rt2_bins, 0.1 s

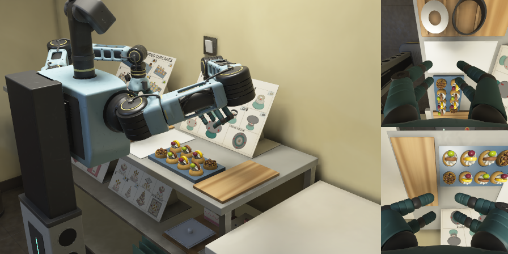R 470 -116 180, 5 1 -100, -1 100 0, 30, tips 19 -23 109, 19 23 109, -19 23 109, -19 -23 109. L 413 253 165, 0 0 -100, 100 0 0, 43, tips 19 30 131, 19 -30 131, -19 -30 131, -19 29 131. Base. Camera -552 -1180 774, 60 70 -37, 76 -65 -1

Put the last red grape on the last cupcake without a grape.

0 128 128 128 128 128 128 187 128 128 128 128 128 128 128 128 128 128 128 128 128 128 128 128 128 128 156 128 128 128 128 128 128 128 128 128 128 128 128 128 128 128
